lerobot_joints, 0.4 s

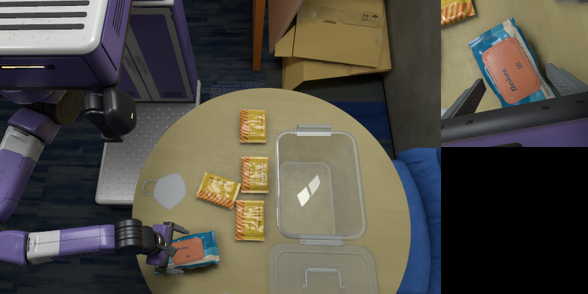R joints 21 90 -107 121 -106 55 19, 664 324 65, 3 37 -93, 100 -9 0, 110. Torso joints 328. Camera 773 517 1209, -38 -7 -92, -3 100 -6
{"j1.pos": 20.8, "j2.pos": 89.9, "j3.pos": -106.5, "j4.pos": 120.6, "j5.pos": -106.0, "j6.pos": 55.0, "j7.pos": 18.9, "grip.pos": 100, "t1.pos": 328.3}

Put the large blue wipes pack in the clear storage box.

{"j1.pos": 20.3, "j2.pos": 89.8, "j3.pos": -107.2, "j4.pos": 117.6, "j5.pos": -100.8, "j6.pos": 53.2, "j7.pos": 6.2, "grip.pos": 100, "t1.pos": 328.3}
